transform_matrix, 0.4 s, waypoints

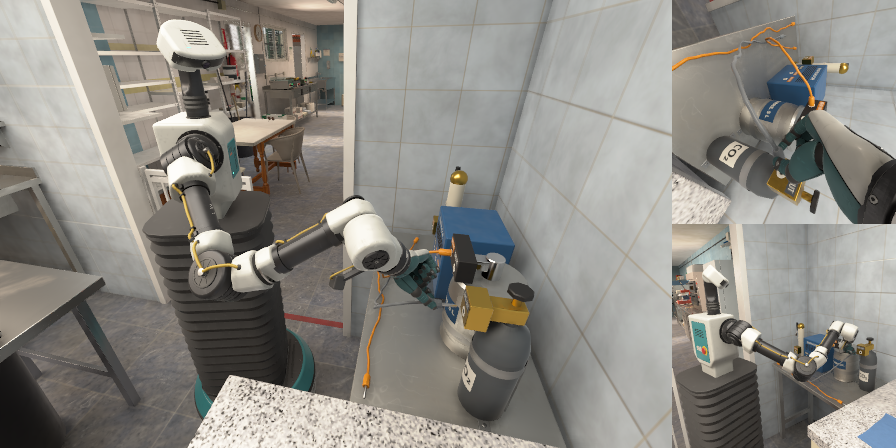R 560 -495 278, 63 -30 -71, 26 95 -17, 4, tips 16 33 124, 16 59 125, 6 45 63, -10 43 56, -22 42 51. Base. Camera 346 -941 711, 4 87 -49, 100 -6 -1
matrix: -0.730 0.260 0.632 0.560 0.075 0.950 -0.305 -0.495 -0.680 -0.175 -0.713 0.278; gripper: 0.004; thumb: 0.016 0.033 0.124; index: 0.016 0.059 0.125; middle: 0.006 0.045 0.063; ring: -0.010 0.043 0.056; little: -0.022 0.042 0.051
base: 0.000 0.000 0.000

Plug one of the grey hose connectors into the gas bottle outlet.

matrix: -0.739 0.258 0.622 0.564 0.078 0.950 -0.301 -0.504 -0.669 -0.174 -0.723 0.276; gripper: 0.000; thumb: 0.020 0.064 0.110; index: 0.022 0.027 0.109; little: -0.021 0.041 0.052
